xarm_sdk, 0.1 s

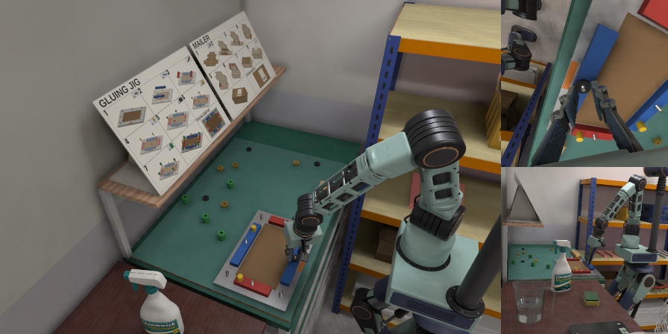R 386 100 69, 17 -21 -96, 80 59 1, 25. Base. Camera 186 829 1010, 34 -71 -62, -91 -41 -3
arm.set_servo_cartesian([385.8, 100.5, 69.2, 179.5, 15.7, 126.3])
arm.set_gripper_position(154)
base.move(0.0, 0.0, 0.0)

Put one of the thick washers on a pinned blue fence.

arm.set_servo_cartesian([385.7, 100.4, 66.9, 179.5, 15.7, 126.3])
arm.set_gripper_position(9)
base.move(-0.1, 0.2, 0.0)
